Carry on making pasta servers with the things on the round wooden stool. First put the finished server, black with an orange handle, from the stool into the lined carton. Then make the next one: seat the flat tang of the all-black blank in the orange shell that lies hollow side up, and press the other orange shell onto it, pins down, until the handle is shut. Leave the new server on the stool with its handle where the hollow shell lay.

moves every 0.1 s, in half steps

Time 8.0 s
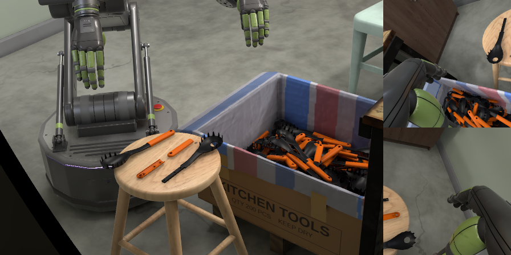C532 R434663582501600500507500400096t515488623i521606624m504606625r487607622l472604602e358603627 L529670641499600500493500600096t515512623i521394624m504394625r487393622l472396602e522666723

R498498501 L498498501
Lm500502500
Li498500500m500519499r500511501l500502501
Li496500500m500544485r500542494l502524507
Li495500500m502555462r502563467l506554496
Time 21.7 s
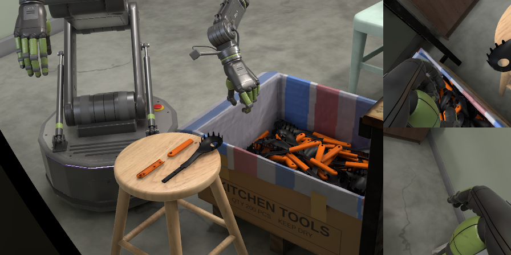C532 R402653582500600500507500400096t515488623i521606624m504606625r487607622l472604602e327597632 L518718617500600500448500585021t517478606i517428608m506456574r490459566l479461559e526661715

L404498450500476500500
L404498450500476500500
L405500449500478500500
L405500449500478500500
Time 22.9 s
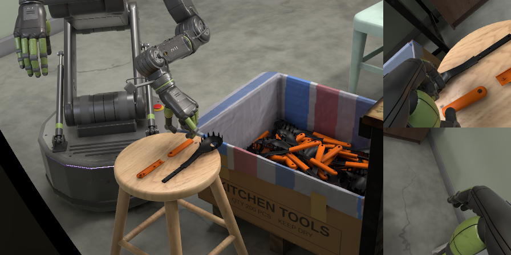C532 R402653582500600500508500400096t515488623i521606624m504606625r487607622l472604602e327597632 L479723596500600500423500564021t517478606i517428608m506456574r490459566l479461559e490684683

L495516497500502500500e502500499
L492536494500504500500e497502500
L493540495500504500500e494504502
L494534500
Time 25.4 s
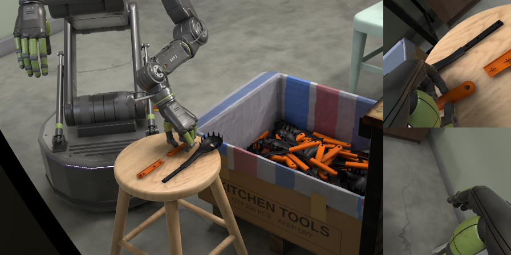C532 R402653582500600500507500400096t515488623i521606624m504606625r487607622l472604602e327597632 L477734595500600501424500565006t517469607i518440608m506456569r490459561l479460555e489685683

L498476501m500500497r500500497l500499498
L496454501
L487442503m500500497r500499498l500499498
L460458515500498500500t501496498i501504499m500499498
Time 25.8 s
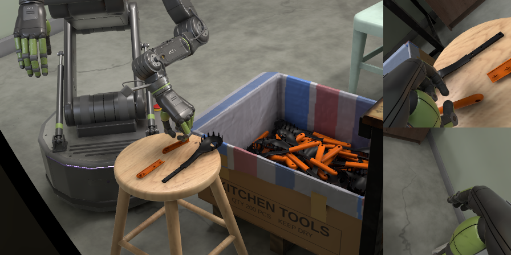C532 R402653582500600500508500400096t515488623i521606624m504606625r487607622l472604602e327597632 L475724596500600500424500565002t518467605i519444607m507456565r490459559l479459553e489684682

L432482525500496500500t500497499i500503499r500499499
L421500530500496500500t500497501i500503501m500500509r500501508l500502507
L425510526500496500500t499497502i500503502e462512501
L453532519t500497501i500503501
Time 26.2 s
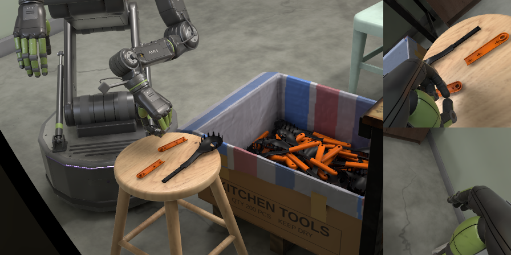C532 R402653582500600500507500400096t515488623i521606624m504606625r487607622l472604602e327597632 L459725602500600500422500563000t517463606i519447608m507457573r490460565l478461559e481687683

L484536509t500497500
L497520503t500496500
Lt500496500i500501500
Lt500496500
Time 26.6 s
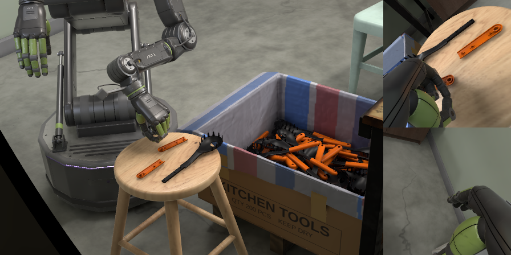C532 R402653582500600500507500400096t515488623i521606624m504606625r487607622l472604602e327597632 L459730602500600500422500563000t517460607i519448608m507456574r490460566l478461560e480688684

L502496499500502500500t500502500i500500499
L508488491500508500500t500507500i499494500
L515484480500514500500t500512500i499487499
L520490470498520501500t500514501i498484500
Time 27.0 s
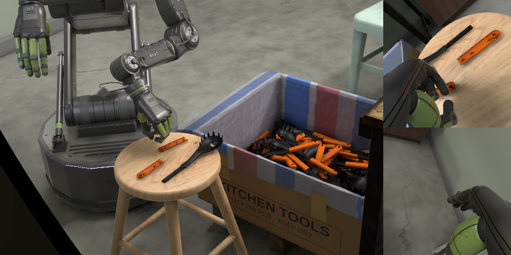C532 R402653582500600500508500400096t515488623i521606624m504606625r487607622l472604602e327597632 L461728599500600500427500569006t517468607i518439608m507456574r490460566l478461560e482687683

L524498469500524500500
L522498471500524500500t500505500
L518498475498518501500t500501499
L508498488498510501500
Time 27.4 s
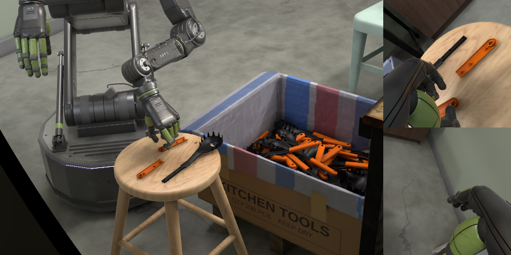C532 R402653582500600500507500400096t515488623i521606624m504606625r487607622l472604602e327597632 L465728593500600500439500579017t517475607i517431608m507456574r490460566l478461560e487684681

hold
hold
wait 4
L498500501
hold
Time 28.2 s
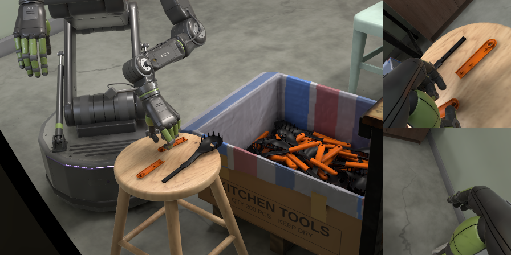C532 R402653582500600500507500400096t515488623i521606624m504606625r487607622l472604602e327597632 L465728593500600500439500579017t517475607i517431608m507456574r490460566l478461560e487684681

hold
hold
L503510500500502500500
L506520500500504500500
L505518503
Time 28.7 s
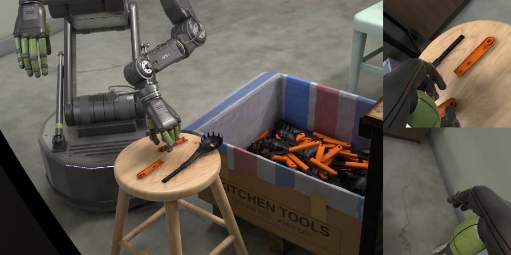C532 R402653582500600500507500400096t515488623i521606624m504606625r487607622l472604602e327597632 L465731593500600500440500580017t517475607i517431608m507456574r490460566l478461560e487684681

L503512503
L500510500
L498508501
L498504501
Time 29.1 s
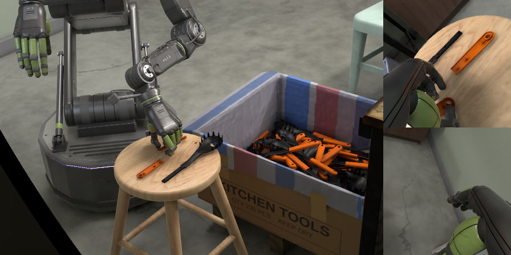C532 R402653582500600500507500400096t515488623i521606624m504606625r487607622l472604602e327597632 L466733593500600500441500581017t517475607i517431608m507456574r490460566l478461560e487685682

hold
hold
hold
hold
L500496503t500495500i500505500
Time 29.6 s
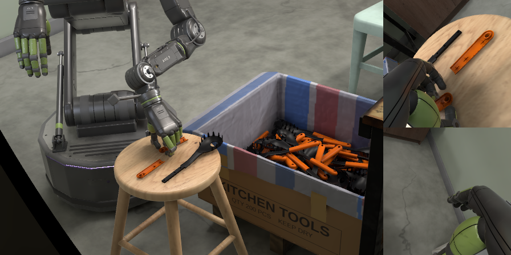C532 R402653582500600500507500400096t515488623i521606624m504606625r487607622l472604602e327597632 L465734593500600500441500581017t517475607i517431608m507456574r490460566l478461560e487685682

L498498504
L497498505i501505500
L497498505i501505500
L497498505t500499500i501505500
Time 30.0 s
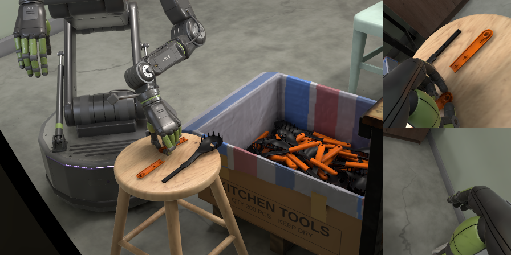C532 R402653582500600500507500400096t515488623i521606624m504606625r487607622l472604602e327597632 L465734594500600500441500581009t517470607i518437608m507456574r490460566l478461560e487685682

L497498505t500498500i500503500
L497498505t500500499i500502499r500500499
L497498505t501497497i501504497m500500497r500500497l501500497
L497498505t501498498i501503498
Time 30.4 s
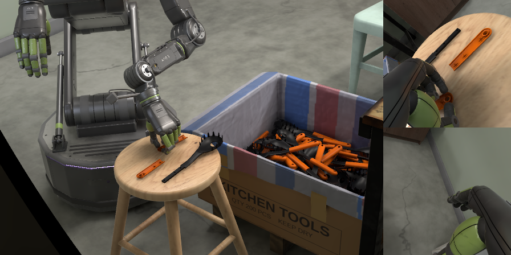C532 R402653582500600500507500400096t515488623i521606624m504606625r487607622l472604602e327597632 L464734595500600500441500580007t518470606i518439607m507456572r490460564l479461558e487685683

L497498505t501496499i501504499m500500497r500500497
Li500505499m500500497r500500497l500500498
Lt500496498i500506498m500500497l500500498
L498500501t500495498i501507498m500500497r500500497l500500498
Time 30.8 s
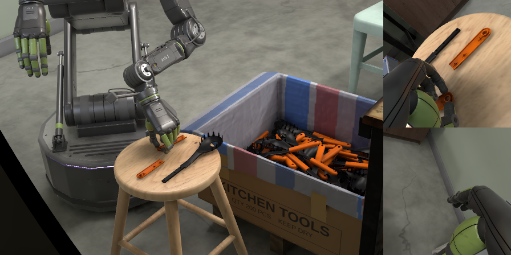C532 R402653582500600500507500400096t515488623i521606624m504606625r487607622l472604602e327597632 L464733595500600500441500581007t518469607i518439608m507456568r490460561l479461555e487686683

Lt500494497i501507497m500500497l500499498
hold
Lt500493496i501508496m500500497r500499498l500499498
hold
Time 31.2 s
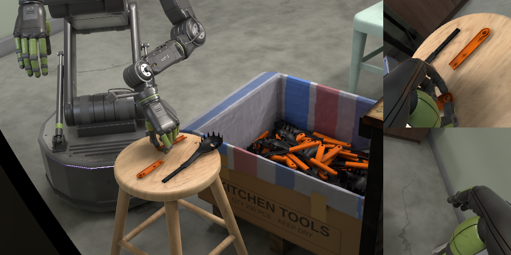C532 R402653582500600500507500400096t515488623i521606624m504606625r487607622l472604602e327597632 L464733595500600500441500581006t517469607i518439607m507456565r491459559l479460553e487686683

hold
Lt501493496m500499498r499499498l500499498
hold
hold
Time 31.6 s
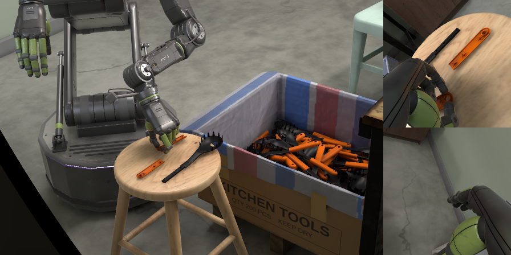C532 R402653582500600500507500400096t515488623i521606624m504606625r487607622l472604602e327597632 L464733595500600500441500581007t518469607i518440607m507455563r490458557l478459551e487686683

Lt500496498i501504499
Lt499500500i500500501m500501501r501500501l500501501
Lt500502500i500498500
Lt500505501i499496500
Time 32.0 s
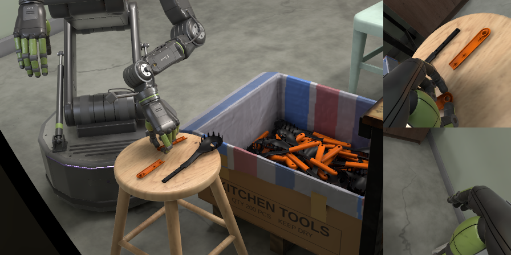C532 R402653582500600500507500400096t515488623i521606624m504606625r487607622l472604602e327597632 L464734595500600500441500581008t517470607i518438607m507456564r491458557l478459552e487686683

Lt500508501i499492500m500500503r500501502l501500502
Lt500506500m500500506r499500504
Lt499503499m500501507r499501503l501501505
Lt500500499m500500506l500501503
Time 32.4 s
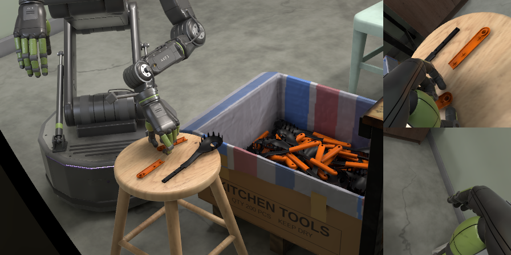C532 R402653582500600500508500400096t515488623i521606624m504606625r487607622l472604602e327597632 L464734595500600500441500581018t517477607i517431607m507457570r490459561l479460555e487686683

Lt500499499m500500505r500500502l500500503
Lr500500502l500500502
Lr500500502
L500496500r500500502l500500502
L500490500r500500502
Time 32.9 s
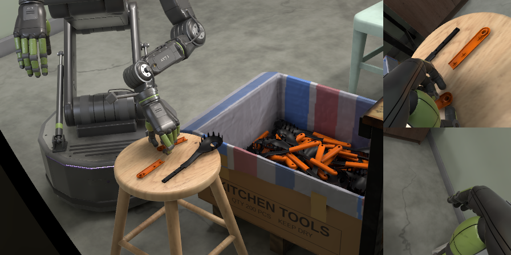C532 R402653582500600500507500400096t515488623i521606624m504606625r487607622l472604602e327597632 L464734595500600500441500581017t517476606i517431607m507456574r490459564l478460558e487686683

L500484500r500500502l500500501
L503486497
L506490495r500500501l501501501
L505494493
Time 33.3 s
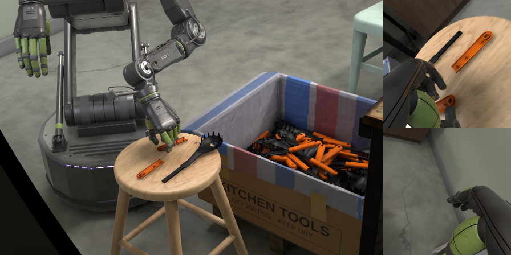C532 R402653582500600500507500400096t515488623i521606624m504606625r487607622l472604602e327597632 L464731595500600500441500581017t517476606i517431607m507456574r490459565l478461559e487685683

hold
L500496500
hold
hold
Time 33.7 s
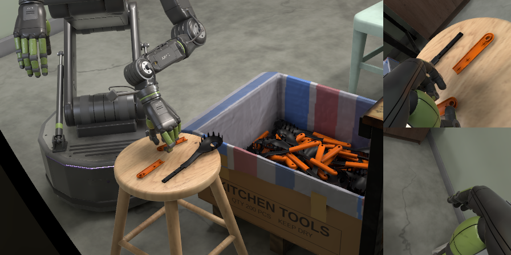C532 R402653582500600500507500400096t515488623i521606624m504606625r487607622l472604602e327597632 L465731594500600500441500581017t517476606i517431607m507456574r490460566l479461560e487685682

L498502501
L500506500
L500506500
L501502502
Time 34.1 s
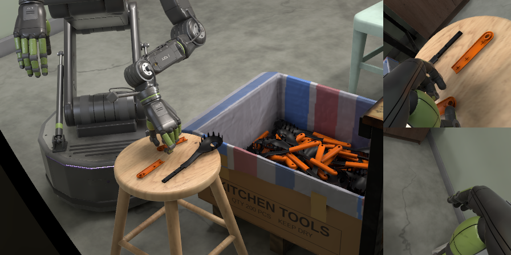C532 R402653582500600500507500400096t515488623i521606624m504606625r487607622l472604602e327597632 L465732594500600500441500581017t517476606i517431607m507456574r490460566l479461560e487685682

L500502503
L498502501
L498502501
L498500501
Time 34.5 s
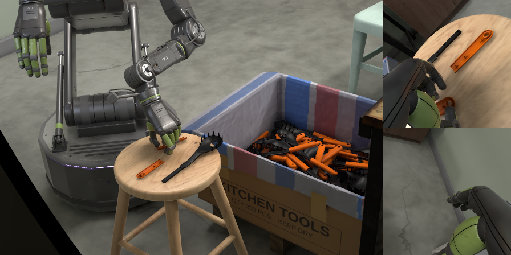C532 R402653582500600500507500400096t515488623i521606624m504606625r487607622l472604602e327597632 L465733594500600500441500581017t517476606i517431607m507456574r490460566l479461560e487685683

hold
hold
hold
hold
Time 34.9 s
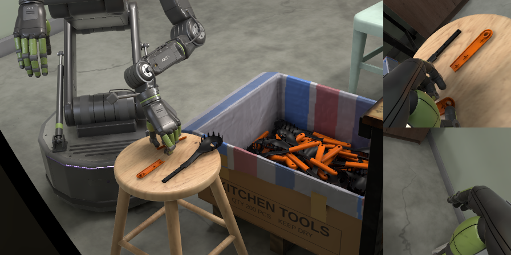C532 R402653582500600500507500400096t515488623i521606624m504606625r487607622l472604602e327597632 L465733594500600500441500581017t517476606i517431607m507456574r490460566l479461560e487685683

L498498504t500495500i500505500
L497498505
L497498505
L497498505i500505500e504498499
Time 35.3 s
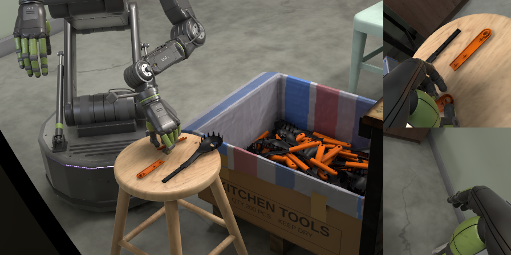C532 R402653582500600500507500400096t515488623i521606624m504606625r487607622l472604602e327597632 L464733595500600500441500581011t517471606i517435608m507456574r490460566l479461560e487686683

L497498505t500499500
L497498505t500498500i500505500
L497498505t500497500i500505500
L497498505t500500499i500501499
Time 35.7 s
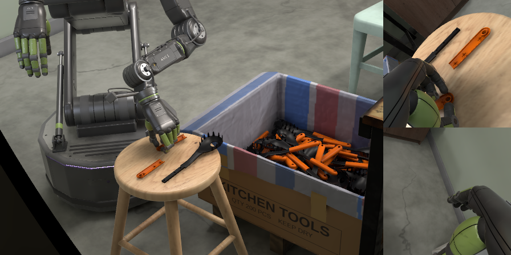C532 R402653582500600500507500400096t515488623i521606624m504606625r487607622l472604602e327597632 L464733596500600500441500581008t517470607i518439608m507456574r490460566l479461560e487685683

L497500505t501497498i501504498m500500499r500500499l500500498
L497500505t501495497i501505497m500500497r500500497l500500497
Lt501494498i501506497
Lt500494497i501508496m500500497r500500497l501500497
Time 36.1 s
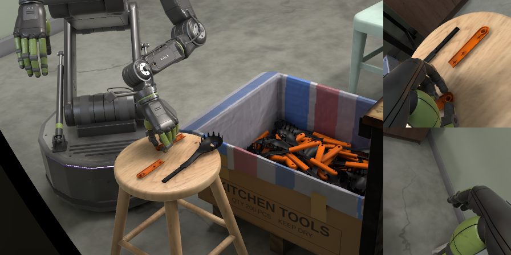C532 R402653582500600500507500400096t515488623i521606624m504606625r487607622l472604602e327597632 L463733596500600500441500581007t518469606i518438608m507456572r490460563l479461557e487686684

Lt500494497m500500497r500500497
Lt501493497i502509496m500500497l501499498
Lm500500497r500500497l500500498
hold
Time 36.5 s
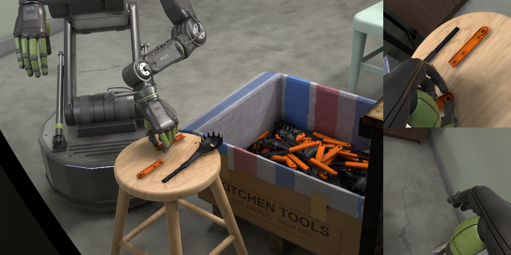C532 R402653582500600500507500400096t515488623i521606624m504606625r487607622l472604602e327597632 L463733597500600500441500580007t518469607i518438608m507456568r490460560l479460555e487686684

Lm500500497r500499497l500500498
hold
Lm500500497r500499498l500499498
hold
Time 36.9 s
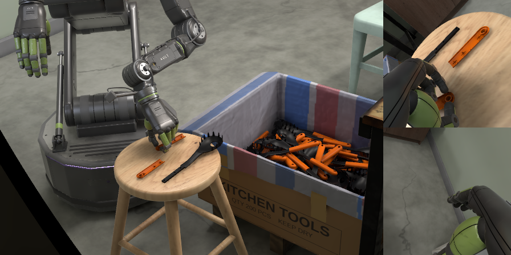C532 R402653582500600500507500400096t515488623i521606624m504606625r487607622l472604602e327597632 L463733597500600500441500580007t518469607i519438608m507456564r490459557l479460552e487686684

Lt500495497i501507497
Lt500498499i500502499m500500501l500500501
Lt500501500i500499500r500500501
Lt500504500i500497500
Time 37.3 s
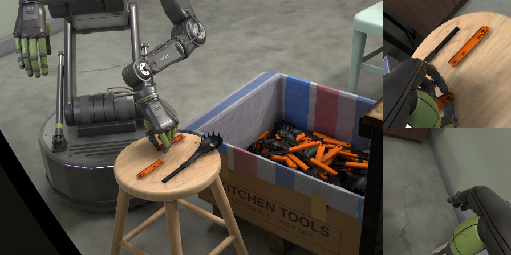C532 R402653582500600500507500400096t515488623i521606624m504606625r487607622l472604602e327597632 L463733597500600500441500581008t518470606i519438608m507456565r490459558l478460553e487686684

Li500497500
L498498501
Lt500499500i499498500m500500504r500500502l501501502
Lt500499500m500500506l501502503
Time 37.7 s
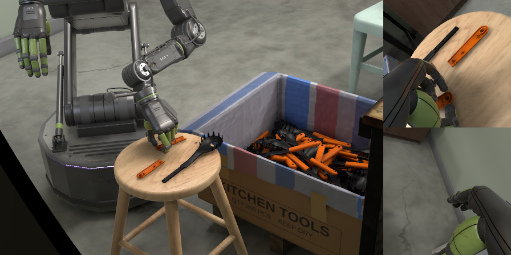C532 R402653582500600500508500400096t515488623i521606624m504606625r487607622l472604602e327597632 L463733597500600500441500581012t518472607i518435608m507456567r490459559l479461554e487686684

Lm500500506r500501506l501502503
L500494500m499500505l500500502
L500490500r500500504l500500502
L500488500m500500502r500500502
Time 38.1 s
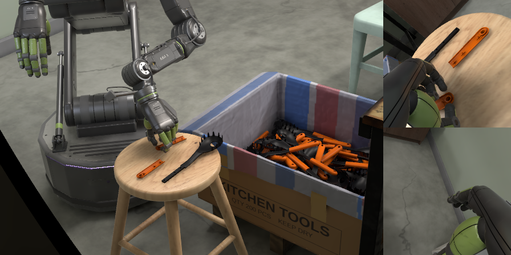C532 R402653582500600500508500400096t515488623i521606624m504606625r487607622l472604602e327597632 L463732597500600500441500580012t518472607i518434608m506457573r491460564l479462557e487686684

L501488502r499500502l500500502
L503492497m500500501
L505496496
Ll500499501
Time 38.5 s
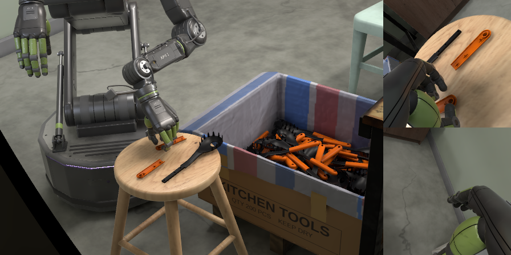C532 R402653582500600500507500400096t515488623i521606624m504606625r487607622l472604602e327597632 L464731596500600500441500581012t518472607i518434608m506457574r490460566l478461559e487685683

L500498500
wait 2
L498500501
L498504501
L498506501
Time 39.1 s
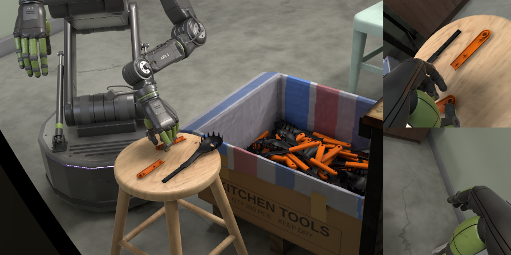C532 R402653582500600500507500400096t515488623i521606624m504606625r487607622l472604602e327597632 L463732596500600500441500580012t518472607i518434608m506457574r490460566l478461559e487685683

L500504503
L500502503
hold
L498500501
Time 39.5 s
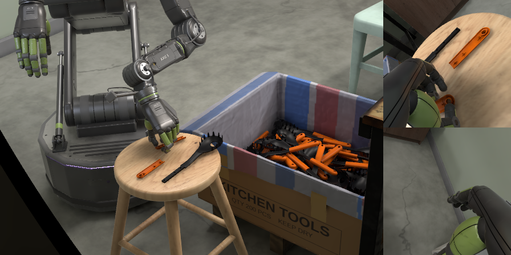C532 R402653582500600500507500400096t515488623i521606624m504606625r487607622l472604602e327597632 L463733596500600500441500581012t518472607i518434608m506457574r490460566l478461559e487686684

L498502501
hold
hold
hold
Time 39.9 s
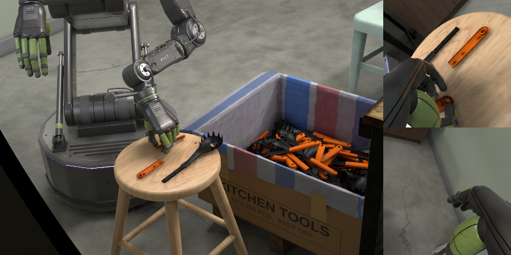C532 R402653582500600500507500400096t515488623i521606624m504606625r487607622l472604602e327597632 L463733596500600500441500581012t518472607i518434608m506457574r490460566l478461559e487686684

Lt500495500i501505500
hold
Li500506500
Li500506500
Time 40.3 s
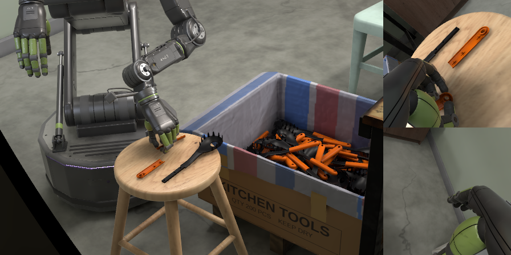C532 R402653582500600500507500400096t515488623i521606624m504606625r487607622l472604602e327597632 L463733596500600500441500581005t518468607i518439608m506457574r490460566l478461559e487686684

Li500506500
Lt500498500i501506500
Lt500497500i501506500
Lt500496500i501505499
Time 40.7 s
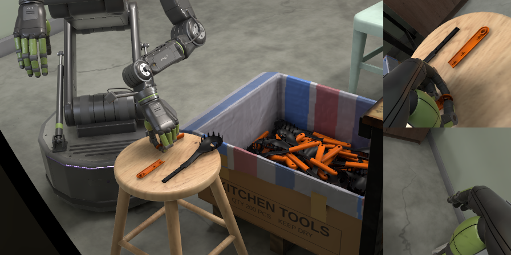C532 R402653582500600500507500400096t515488623i521606624m504606625r487607622l472604602e327597632 L463733596500600500441500581000t518466607i519446609m506457574r490460566l478461559e487686684

hold
Lt500501499
Lt500499498i500503498m500500499r500500498l501500499
Lt500498498i500504498m500500497r500500497l501500497
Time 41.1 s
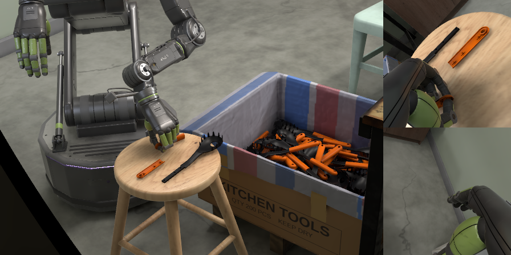C532 R402653582500600500507500400096t515488623i521606624m504606625r487607622l472604602e327597632 L463733596500600500441500581000t518465606i519448608m506457574r490460566l478461559e487686684

hold
Lt500497499m500500497r500500497l501500497
Lt500496499i500503499m500500497r500500497
Lm500500497l500500498
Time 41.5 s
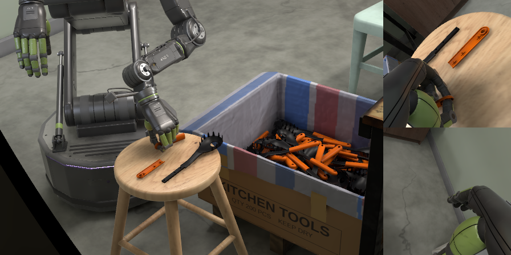C532 R402653582500600500507500400096t515488623i521606624m504606625r487607622l472604602e327597632 L463733596500600500441500581000t517464606i519450607m506457570r490460562l479461556e487686684

L500498503m500500497r500499497l500499498
Li501503498m500500497
L498498501
L498498501
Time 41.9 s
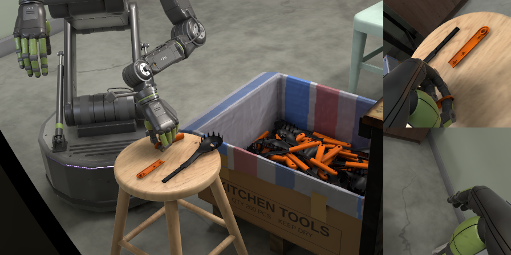C532 R402653582500600500507500400096t515488623i521606624m504606625r487607622l472604602e327597632 L463733596500600500441500580000t517463606i520451607m506456566r490459559l479460554e487686684

Lt501497499m500499499r500499499l500499499
hold
hold
hold
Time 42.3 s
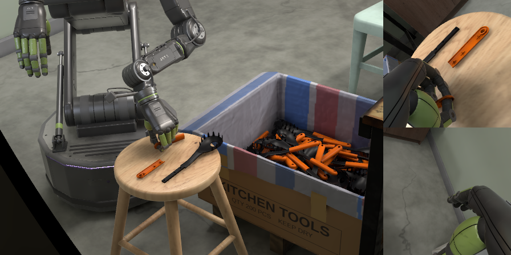C532 R402653582500600500507500400096t515488623i521606624m504606625r487607622l472604602e327597632 L463733596500600500441500581000t517462606i520451607m506456565r490458559l478459553e487686684

L500488500496500498500
L497480500493500498500
L483480499489506496500
L468486496488514495500
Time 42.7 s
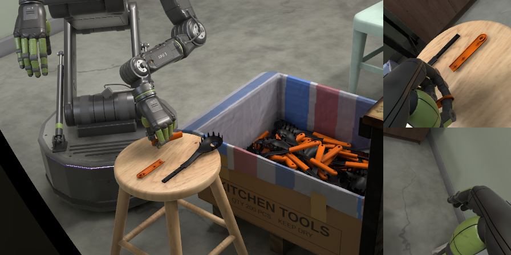C532 R402653582500600500508500400096t515488623i521606624m504606625r487607622l472604602e327597632 L461730596502600494443506582000t518462606i520451607m506456565r490458559l478459553e487686685

L456492495486518493500
L452496496486518493500
L452496496486518493500e492502499
L454496495485518494500e493502498
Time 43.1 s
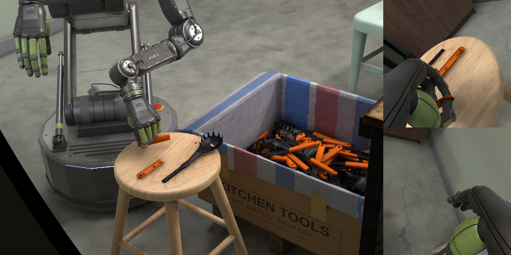C532 R402653582500600500507500400096t515488623i521606624m504606625r487607622l472604602e327597632 L451729594505598483456517588000t518462606i520451607m506456565r490458559l478459553e485687685

L452496493485518494500e492504499
L454498495485518494500
L454498495485518497500
L455498496485518497500
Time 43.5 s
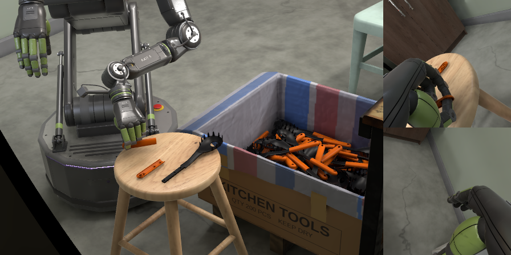C532 R402653582500600500507500400096t515488623i521606624m504606625r487607622l472604602e327597632 L440729592505596471469529590000t518462606i520451607m506456565r490458559l478459553e483688685

L463500497481516495500
L472502498475514495500
L482502500469508494500
L491502502468502496500
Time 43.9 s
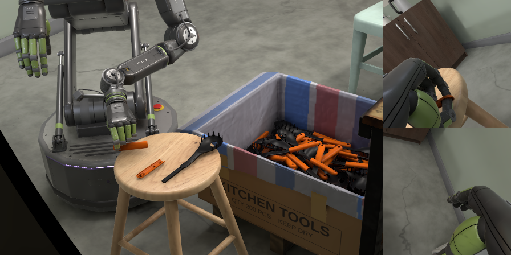C532 R402653582500600500507500400096t515488623i521606624m504606625r487607622l472604602e327597632 L435729591507588452478548585000t518462606i520451607m506456565r490458559l478459553e481690689

L495502504475500498500t501496499i500503499
L497500503482500497500t501497499
L498500501487500497500
L501500502492500499500t501496498
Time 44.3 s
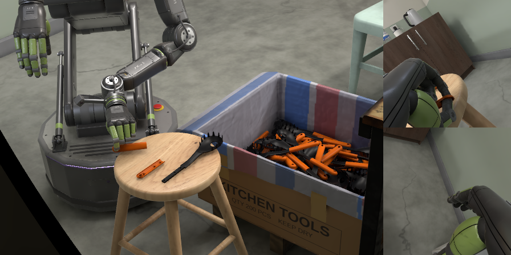C532 R402653582500600500507500400096t515488623i521606624m504606625r487607622l472604602e327597632 L434730591508581442478558578000t518462606i520451607m506456565r490458559l478459553e480691692

L501498502492500499500
L501498502492500499500
L500500503492500499500
L500500503493500498500e500498497
